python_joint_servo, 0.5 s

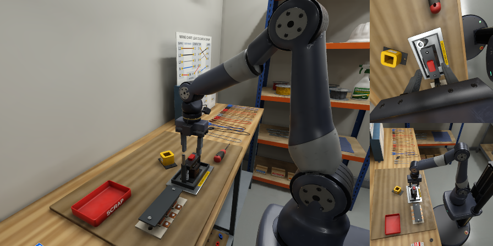R joints 17 23 94 0 64 -105, 444 -118 133, 0 0 -100, -100 4 0, 52. Torso joints 480. Base. Camera 194 477 489, 39 -85 -36, -91 -42 -1
arm.servo_j([0.302, 0.397, 1.633, 0.004, 1.112, -1.832])
arm.gripper.move(0.052)
torso.move(0.480)
base.move(0.000, 0.000, 0.000)

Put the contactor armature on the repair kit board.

arm.servo_j([0.300, 0.427, 1.656, 0.005, 1.058, -1.831])
